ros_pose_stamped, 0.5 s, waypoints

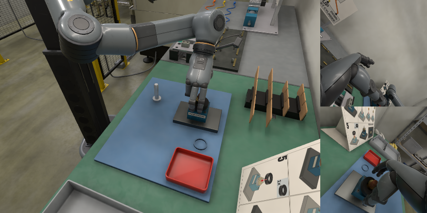R 512 -377 959, 0 0 -100, -28 -96 0, 77, tips 17 0 124, 28 93 125, 6 94 125, -13 40 67. L 423 214 1154, 4 -99 16, -100 -4 0, 96, tips 17 13 122, 29 -106 124, 6 -107 125, -18 -107 121. Base. Camera 446 -858 1379, -9 72 -69, 99 10 -3
right_pose: {position: {x: 0.5116, y: -0.3769, z: 0.9592}, orientation: {x: -0.990, y: 0.139, z: -0.001, w: 0.002}}
right_gripper: {position: 0.0768}
right_thumb: {thumb_x: 0.0171, thumb_y: 0.0002, thumb_z: 0.1240}
right_index: {index_x: 0.0278, index_y: 0.0930, index_z: 0.1248}
right_middle: {middle_x: 0.0056, middle_y: 0.0940, middle_z: 0.1246}
right_ring: {ring_x: -0.0131, ring_y: 0.0405, ring_z: 0.0670}
left_pose: {position: {x: 0.4233, y: 0.2138, z: 1.1541}, orientation: {x: 0.466, y: -0.448, z: 0.550, w: 0.529}}
left_gripper: {position: 0.0960}
left_thumb: {thumb_x: 0.0168, thumb_y: 0.0126, thumb_z: 0.1220}
left_index: {index_x: 0.0291, index_y: -0.1059, index_z: 0.1235}
left_middle: {middle_x: 0.0056, middle_y: -0.1069, middle_z: 0.1246}
left_ring: {ring_x: -0.0180, ring_y: -0.1070, ring_z: 0.1210}
base: {forward: 0.0000, left: 0.0000, turn_left: 0.000}

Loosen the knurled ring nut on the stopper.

right_pose: {position: {x: 0.5110, y: -0.3768, z: 0.9446}, orientation: {x: -0.989, y: 0.150, z: -0.001, w: 0.002}}
right_gripper: {position: 0.0526}
right_thumb: {thumb_x: 0.0170, thumb_y: 0.0195, thumb_z: 0.1236}
right_index: {index_x: 0.0266, index_y: 0.0828, index_z: 0.1248}
right_middle: {middle_x: 0.0056, middle_y: 0.0838, middle_z: 0.1236}
right_ring: {ring_x: -0.0131, ring_y: 0.0402, ring_z: 0.0655}
left_pose: {position: {x: 0.4234, y: 0.2141, z: 1.1543}, orientation: {x: 0.465, y: -0.448, z: 0.550, w: 0.529}}
base: {forward: 0.0000, left: 0.0000, turn_left: 0.001}
